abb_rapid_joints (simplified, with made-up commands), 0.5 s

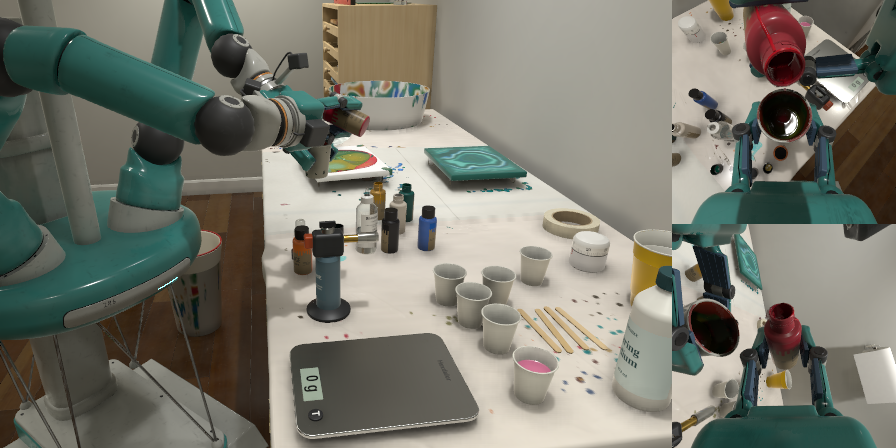R joints -22 48 74 77 55 -3, 570 195 296, 7 99 -12, 34 9 94, 34. L joints -17 3 127 -90 26 -96, 525 179 230, 79 0 -62, 0 -100 -1, 47. Torso joints 400. Camera 1044 -456 473, -55 73 -41, 80 60 -1
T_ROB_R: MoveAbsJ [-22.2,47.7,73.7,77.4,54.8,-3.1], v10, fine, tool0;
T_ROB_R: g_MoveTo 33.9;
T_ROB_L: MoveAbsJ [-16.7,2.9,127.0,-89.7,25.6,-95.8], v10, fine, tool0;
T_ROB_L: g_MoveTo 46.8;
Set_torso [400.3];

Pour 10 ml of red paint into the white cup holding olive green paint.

T_ROB_R: MoveAbsJ [-22.3,48.6,70.8,72.2,55.6,10.5], v50, fine, tool0;
T_ROB_R: g_MoveTo 32.0;
T_ROB_L: g_MoveTo 44.9;
